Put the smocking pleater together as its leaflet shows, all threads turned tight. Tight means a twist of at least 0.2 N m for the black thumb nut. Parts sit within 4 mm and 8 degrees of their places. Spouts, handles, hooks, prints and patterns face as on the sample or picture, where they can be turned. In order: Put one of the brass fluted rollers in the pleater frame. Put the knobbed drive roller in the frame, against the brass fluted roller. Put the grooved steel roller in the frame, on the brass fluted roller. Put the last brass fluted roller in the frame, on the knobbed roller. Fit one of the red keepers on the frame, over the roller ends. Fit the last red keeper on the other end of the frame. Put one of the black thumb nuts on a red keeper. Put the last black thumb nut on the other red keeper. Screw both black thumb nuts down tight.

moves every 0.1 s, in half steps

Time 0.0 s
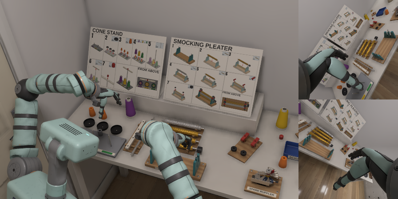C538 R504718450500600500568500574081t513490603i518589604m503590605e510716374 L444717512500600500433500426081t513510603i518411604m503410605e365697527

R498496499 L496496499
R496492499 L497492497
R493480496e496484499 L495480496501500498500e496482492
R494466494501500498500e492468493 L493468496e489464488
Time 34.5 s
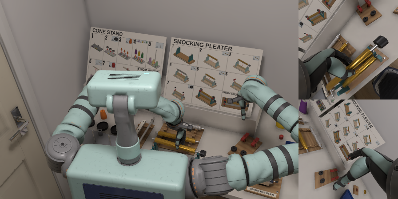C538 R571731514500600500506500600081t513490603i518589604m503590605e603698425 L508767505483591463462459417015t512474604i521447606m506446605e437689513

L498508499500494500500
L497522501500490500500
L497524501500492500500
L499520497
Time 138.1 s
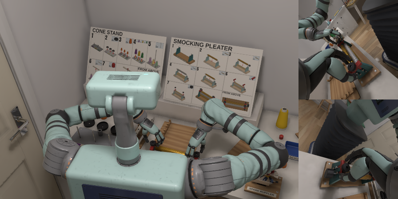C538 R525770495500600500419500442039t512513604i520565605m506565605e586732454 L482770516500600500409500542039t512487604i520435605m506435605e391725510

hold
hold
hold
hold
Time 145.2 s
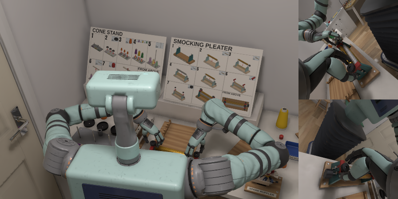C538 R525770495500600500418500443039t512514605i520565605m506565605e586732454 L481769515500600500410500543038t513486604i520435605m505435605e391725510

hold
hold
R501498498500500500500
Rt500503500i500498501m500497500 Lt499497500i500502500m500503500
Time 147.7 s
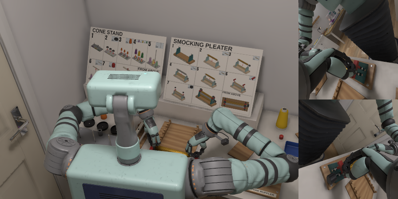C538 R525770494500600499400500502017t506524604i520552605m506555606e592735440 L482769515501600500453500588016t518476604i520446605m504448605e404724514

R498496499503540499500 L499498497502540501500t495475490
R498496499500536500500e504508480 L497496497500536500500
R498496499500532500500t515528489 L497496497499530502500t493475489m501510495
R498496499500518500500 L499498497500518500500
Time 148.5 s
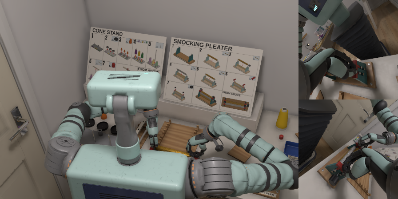C538 R525770494500600500405500531017t507524604i520552605m505555605e594736435 L482769515500600500480500598016t519476604i520446605m505449605e412722515

Rt509515496i499494498m499492497 Lt495487496i499506498m500505498
Rt499500500i500499500m500500501 Lt501500500i500501500m500501500
Rt499499500i500501500m500501500 Lt500501500i500499500m500499500
Rt500498500i499502500m500501500 Lt500501500i500498500m500498500
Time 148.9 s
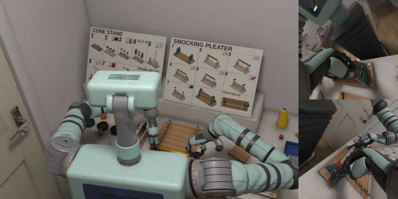C538 R525770494500600500405500531020t505522604i521553605m505557606e594736435 L482769515500600500481500598020t520479604i520445605m505447605e412722515

Rt501498500i499502500m500501499 L496498499t499501500i500497500m500497500
R498498499500502500500t501498500i500503500m500502500 Lt499502500i500497500m500497500
Rt503491500i500509500m500508499 Lt496508500i500492500m500489500
Rt505491500i500511500 Lt495508500m501488500
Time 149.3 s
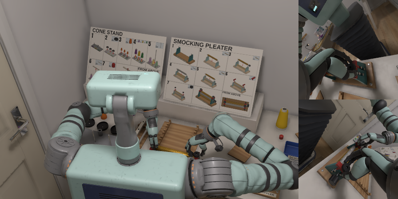C538 R525770495500600500405500532030t507518604i520559605m505561606e594736434 L482769515500600500481500598030t518482604i520439605m505440605e412722515

Rt505494500i500508500 Lt495506500i500494500m501491500
Rt504498500m500502500 Lt496502500m501497500
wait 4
Rt501500500
hold
hold
hold
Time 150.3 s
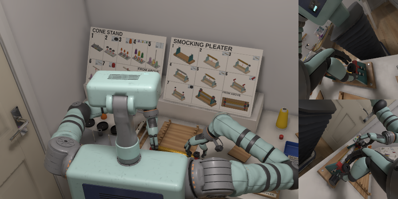C538 R525770495500600500405500532039t513514604i520565605m505565605e594736434 L482769515500600500481500598039t513486604i520435605m506435605e412722515

R498496499501466498500 L496498499502464501500
R500496500501430498500 L496498499502430501500
R497498501500418500500 L494498498501418498500
R496496501500418500500e470496564 L496496499499418497500
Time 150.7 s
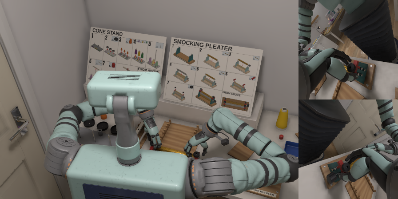C538 R525770495500600500400500491039t513514604i520565605m505565605e591734442 L482769515499600501443499582039t513486604i520435605m506435605e402724513

R496496499500418500500 L496496499499418497500
R499496497500424500500 L499498497501424498500
R499496497500452500500 L499498497501452498500
L499496497
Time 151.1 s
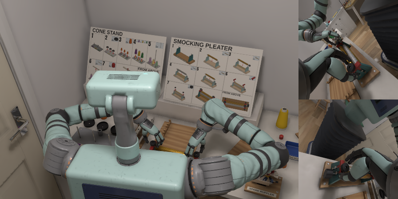C538 R525770495499600500418499442039t513514604i520565605m505565605e586732454 L481769515500600501410500543039t513486604i520435605m506435605e390724510

hold
hold
Rt500502500i500498500m500497500 Lt500497500i500503500m500503500
R501498498501500498500t500505500i500495500m500495500 Lt500495500i500505500m500505500
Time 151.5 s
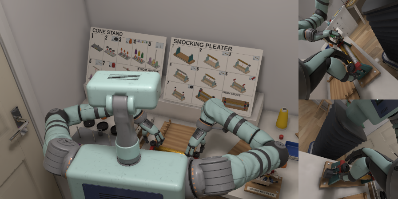C538 R525770495499600500419500442039t513514604i520565605m505565605e586732454 L481769515500600501409500542038t513486604i520436605m506435605e390725510

Rm500495500 Lt500495500
R499496497t500504500i500495500m500495500 Lt500496500i500505500m500505500
Rt500503500i500496500m500495500 Lt500496500i500505500m500505500
Rt500503500i500496500m500495500 Li500505500m500505500
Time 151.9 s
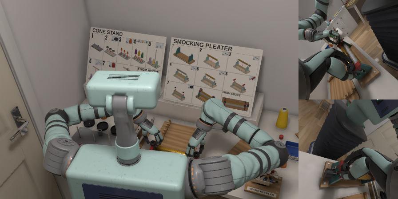C538 R525769495500600500419500442028t513518604i520559605m505558605e586732454 L481769515500600501409500542026t513481604i520442605m506441605e390725510

Rt500503500i500496500m500495500 Lt499497500i500505500m500505500
Rt500503500i500496500m500495500 Lt499496500i500505500m500505500
Rt500504500i500496500m500497500 Li500501500m499500500
Rt500499500i500496500m500500499 Lt500496499i499503499m500503499
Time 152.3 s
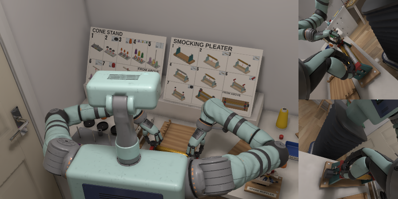C538 R525769495500600500419500442021t513520604i520554605m505555606e586732454 L481769515500600501409500542021t513478605i520445606m505444606e390725510

Ri500495500m500501499 Lt502485496i498508498m499508497
Rt500506499i499498500m500496499 Lt503476491i498513495m500513494
Rt501516496i499494498m500491497 Lt503474490i498514495m499514494
Rt501517496i499493497 Lt503473490i498515495m499515494
Rt501518495i499491497m500490497 Lm499514494
Rt501519494i498491497m499490496 Lt503474489
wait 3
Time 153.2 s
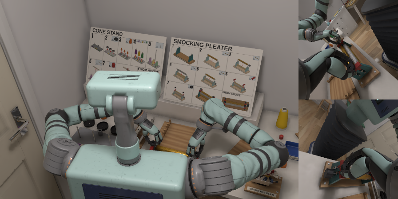C538 R525770495500600500419500442018t513522604i520553605m504553605e586732454 L481769515500600500409500542017t513476604i521447605m505446605e390725510

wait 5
R498498499500502500500 L499498497499502502500
R498498499500512500500 L501498498500512500500
R499498497500524500500t501520494m500490496 L501496498500522500500
R499498497500532500500t502523492i499489496m500488495 L499496497500532500500
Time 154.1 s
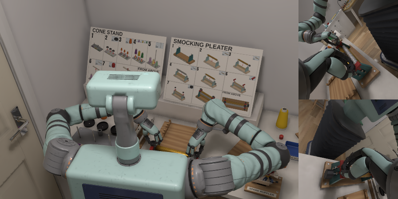C538 R525770495500600500414500450018t512522604i520552605m504553605e587732452 L481769515500600500413500550017t514476604i521447605m505447605e392725511

R498498499500538500500t504525491i498488496m500487494 L499498497500538500500
R498498499500540500500t505527490 L499498497500540500500
R499496497500540500500m500486493 L499498497500540500500
R498496499500540500500t508526490 L499496497500538500500t497474489i497515494m500511495
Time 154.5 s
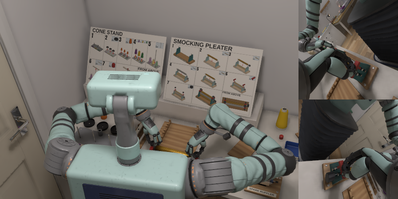C538 R525770494500600500403500476017t507523604i520551605m505554605e590733446 L482769515500600500431500573016t518476604i520447605m504448604e398725512

R498498499502538501500e507512473 L497496497500538500500
R498496499502536501500t512526490m498484493 L497498497500536500500
R498496499500534500500 L498496499502534501500t493474489
R498498499500530500500t515526490m498483492 L500496500502530501500
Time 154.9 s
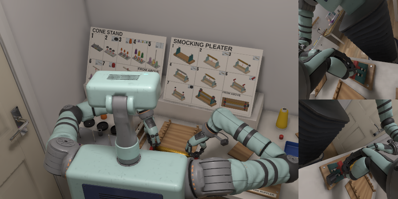C538 R525769495500600500400500503016t505524603i520552605m504553605e592735440 L481769515500600500453500588015t520475604i520447605m504448605e404724514

R499498497500524500500 L500496500500524500500t491475490
R499496496500516500500t516526489i498488495m501487493 L500496500500514500500
R499496496 Lt489476490m501512495
Rt518526489 L500496500502502501500
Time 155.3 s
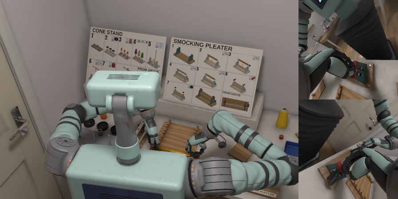C538 R525770495500600500401500515016t505524603i521551605m505553605e593735438 L481769515500600500463501593014t521474604i519447605m503448605e407723514

Lt487476490
hold
Lt486476490
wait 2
R499498497 L499498497500500500500
